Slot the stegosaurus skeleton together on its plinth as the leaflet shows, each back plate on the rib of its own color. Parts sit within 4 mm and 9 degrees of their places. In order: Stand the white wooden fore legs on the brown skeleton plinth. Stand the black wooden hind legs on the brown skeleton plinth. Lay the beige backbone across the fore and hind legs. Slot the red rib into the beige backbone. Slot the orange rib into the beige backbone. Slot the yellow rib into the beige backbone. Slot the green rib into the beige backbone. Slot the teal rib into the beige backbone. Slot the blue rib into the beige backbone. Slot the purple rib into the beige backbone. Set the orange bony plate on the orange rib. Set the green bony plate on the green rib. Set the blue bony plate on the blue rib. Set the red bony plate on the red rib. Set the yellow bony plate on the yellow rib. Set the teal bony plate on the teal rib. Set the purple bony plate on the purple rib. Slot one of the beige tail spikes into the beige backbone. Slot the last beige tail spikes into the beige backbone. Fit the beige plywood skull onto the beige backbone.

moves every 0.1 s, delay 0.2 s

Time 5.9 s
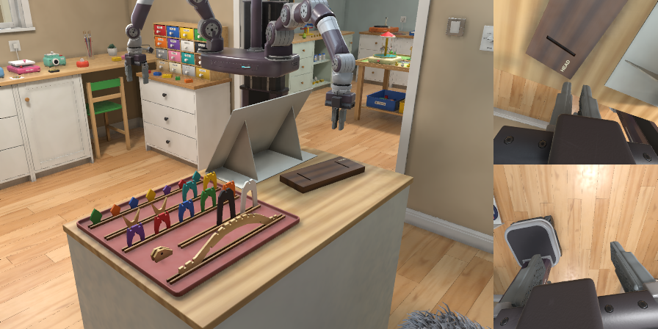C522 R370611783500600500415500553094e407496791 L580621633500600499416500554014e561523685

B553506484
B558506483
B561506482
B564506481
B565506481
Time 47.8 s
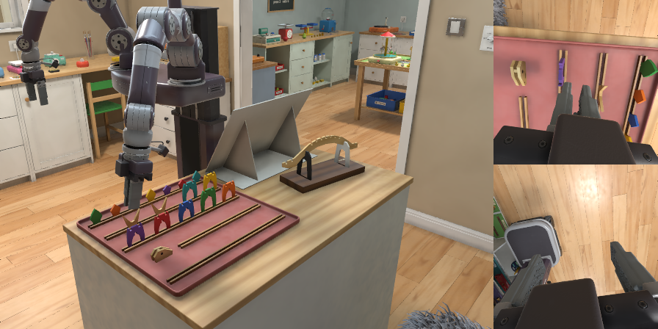C522 R290611694500600500428500569094e329496696 L422631507484598487436500577013e439524561

B505485538
B505485537
B503490526
hold
hold
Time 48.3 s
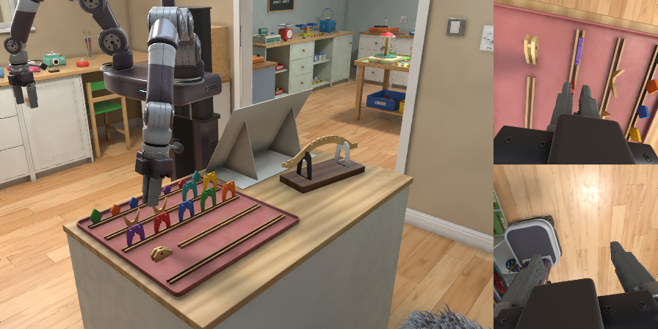C522 R283611682501600500420500561094e322496688 L435631510486598485428500570013e445524566

hold
hold
hold
hold
hold
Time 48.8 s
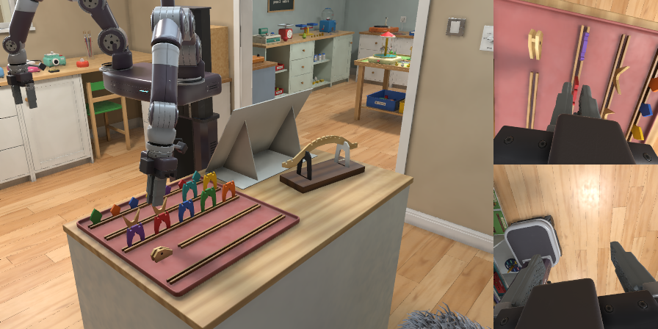C522 R283611681500600500420500560094e321496687 L437631510485598485428500569013e447524567

hold
L502506501
L502513502
L501514502500500499500
L501511501
